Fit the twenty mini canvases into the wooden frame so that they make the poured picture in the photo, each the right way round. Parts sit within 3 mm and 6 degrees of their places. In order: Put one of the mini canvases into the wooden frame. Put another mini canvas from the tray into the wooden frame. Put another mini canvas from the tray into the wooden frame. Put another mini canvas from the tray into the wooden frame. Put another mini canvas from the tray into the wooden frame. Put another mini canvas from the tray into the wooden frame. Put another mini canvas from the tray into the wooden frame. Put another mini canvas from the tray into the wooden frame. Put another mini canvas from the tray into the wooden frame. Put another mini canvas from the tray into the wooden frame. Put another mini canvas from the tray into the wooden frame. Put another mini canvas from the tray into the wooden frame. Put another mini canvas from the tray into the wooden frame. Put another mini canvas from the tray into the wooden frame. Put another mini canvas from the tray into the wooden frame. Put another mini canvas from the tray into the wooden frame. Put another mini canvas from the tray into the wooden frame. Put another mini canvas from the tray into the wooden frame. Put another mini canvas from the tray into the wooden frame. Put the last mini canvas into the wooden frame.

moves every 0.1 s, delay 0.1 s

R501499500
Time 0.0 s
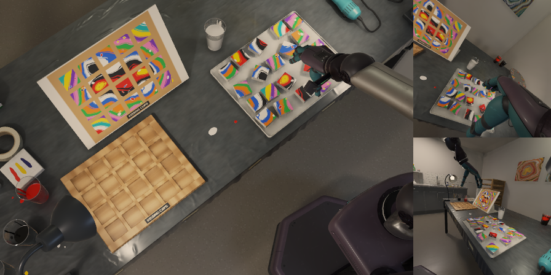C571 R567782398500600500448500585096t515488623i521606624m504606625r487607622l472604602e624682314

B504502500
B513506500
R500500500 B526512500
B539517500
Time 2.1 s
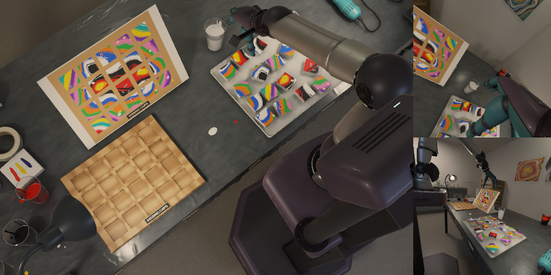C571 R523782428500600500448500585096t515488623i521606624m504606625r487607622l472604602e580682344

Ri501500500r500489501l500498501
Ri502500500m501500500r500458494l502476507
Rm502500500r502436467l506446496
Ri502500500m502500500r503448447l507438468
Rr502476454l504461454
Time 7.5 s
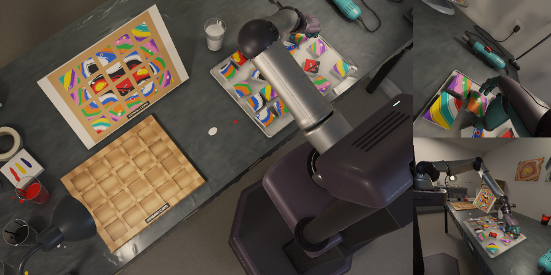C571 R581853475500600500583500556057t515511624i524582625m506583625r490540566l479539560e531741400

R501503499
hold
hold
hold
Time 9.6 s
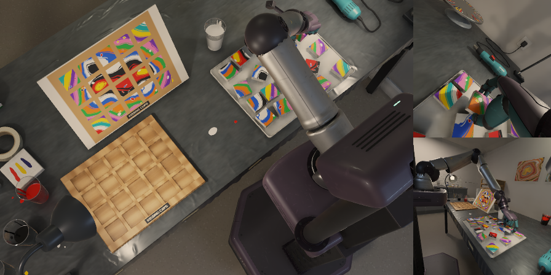C571 R576843468501600500559500581045t515516625i524576626m506576625r490541558l479540553e535724393

R457495450500460501500r500501498l500501498
R456497449500461501500e506473478
R456499448500461500500e503479480
R456499448500461500500r499501499l500501499e502483482
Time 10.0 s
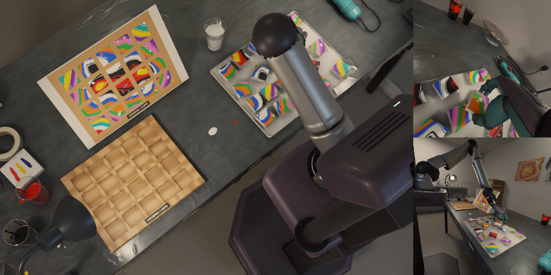C571 R561842451501600500517500599045t515516625i524576626m506576625r490542556l478541551e537714385

R457500448500460501500e502485484
R457499448499460501500e502488486
R456500448499461501500e501490487
R457500448499461501500e500491487
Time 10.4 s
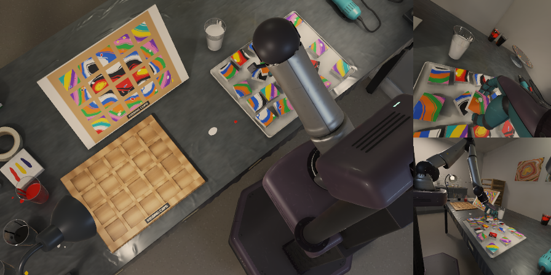C571 R547841434501600500471500596045t515516625i524576626m506576625r490542556l478542551e537709380

R457500449500461501500e498493488
R457500449500461500500e497494488
R457500449500461500500e497495488
R457500449499461500500e496496487
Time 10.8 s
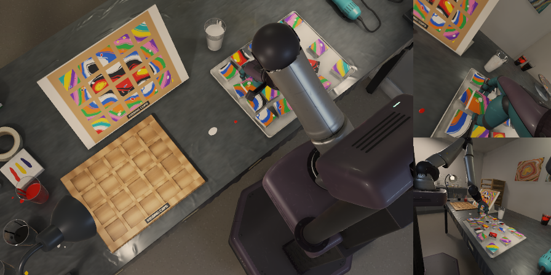C571 R532841417501600501432500573045t515516625i524576626m506576625r490542556l478542551e536707375

R457500450499460500500
R457500450499460501500
R457500450499461501500
R457500450500461501500
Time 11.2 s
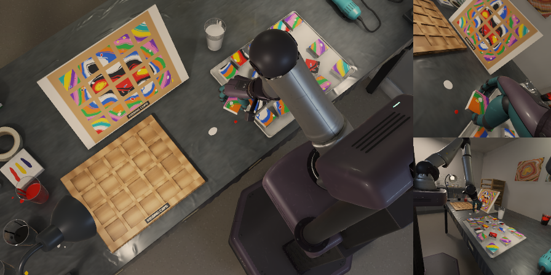C571 R516842397500600500405500530045t515516625i524576626m506576625r490542556l478542551e534706370

R457499450500461500500e493498484
R457499449500460500500e491500484
R457499450500461500500
R457500449500461500500
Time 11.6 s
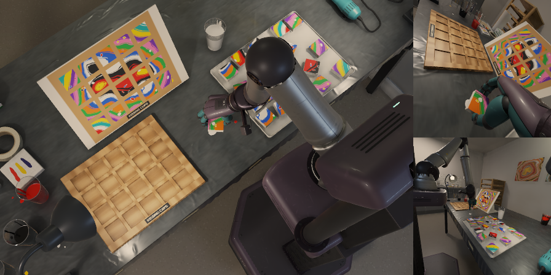C571 R501842380500600501401501485045t515516625i524576626m506576625r490542556l478542551e532705365

R457500450500461500500
R457499449499461500500
R457499449499461500500e483509481
R458499449499461500500
